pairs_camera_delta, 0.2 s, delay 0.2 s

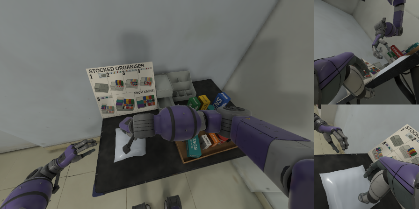R -130 148 514, 0 64 77, -77 -49 41, 45, tips 14 17 125, 23 77 126, 6 77 126, -10 40 66. L -335 223 547, 66 -12 75, -38 80 46, 44, tips 15 -17 125, 24 -76 126, 7 -77 125, -10 -40 67. Base. Head -11 50. Camera 1320, 0 -64 -77

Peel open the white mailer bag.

R: position x=-1 y=+7 z=+4 rotation rx=-0.1 ry=-0.1 rz=+0.0 grip=+1 thumb thumb_x=+0 thumb_y=+0 thumb_z=+0 index index_x=+0 index_y=+0 index_z=+0 middle middle_x=+0 middle_y=+0 middle_z=+0 ring ring_x=+0 ring_y=+0 ring_z=+0 | L: position x=+6 y=+2 z=+6 rotation rx=+0.7 ry=+1.2 rz=-0.3 grip=-1 thumb thumb_x=+0 thumb_y=+1 thumb_z=+0 index index_x=+0 index_y=+0 index_z=+0 middle middle_x=+0 middle_y=+0 middle_z=+0 ring ring_x=+0 ring_y=+0 ring_z=+0 | base forward=+0 left=+0 turn_left=+0.0
